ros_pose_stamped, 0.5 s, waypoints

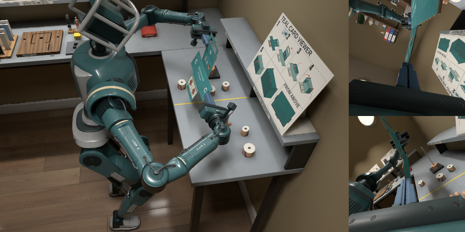R 438 -153 242, -1 100 1, 89 2 -45, 1. L 476 48 361, -2 -100 1, 98 -3 -19, 1. Base. Camera 135 -1083 1124, 12 68 -72, 99 -16 1
right_pose: {position: {x: 0.4380, y: -0.1535, z: 0.2416}, orientation: {x: -0.596, y: -0.372, z: -0.369, w: 0.609}}
right_gripper: {position: 0.0008}
left_pose: {position: {x: 0.4763, y: 0.0480, z: 0.3609}, orientation: {x: 0.452, y: 0.537, z: -0.556, w: 0.445}}
left_gripper: {position: 0.0011}
base: {forward: 0.0000, left: 0.0000, turn_left: 0.000}

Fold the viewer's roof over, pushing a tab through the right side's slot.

right_pose: {position: {x: 0.4378, y: -0.1532, z: 0.2409}, orientation: {x: -0.652, y: -0.251, z: -0.249, w: 0.671}}
right_gripper: {position: 0.0000}
left_pose: {position: {x: 0.4549, y: 0.0489, z: 0.3515}, orientation: {x: 0.544, y: 0.443, z: -0.462, w: 0.543}}
left_gripper: {position: 0.0000}
base: {forward: -0.0001, left: -0.0002, turn_left: 0.000}
